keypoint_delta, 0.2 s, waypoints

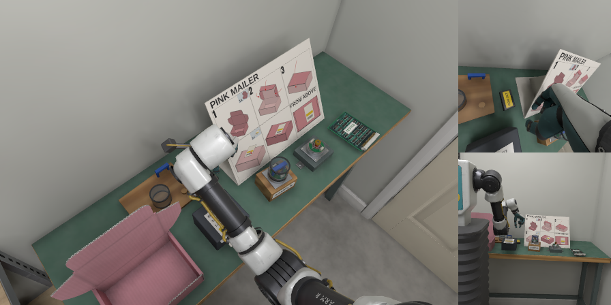R -20 745 443, 5 99 -12, 8 11 99, 13, tips 15 27 124, 15 66 126, 6 44 75, -10 40 66, -22 39 59. Base. Camera 1738, 1 84 54, 100 -1 0

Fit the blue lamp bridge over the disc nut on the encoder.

R471518510495501505485500496t500500500i500500499m500500500r500500500l501501499 B500500500
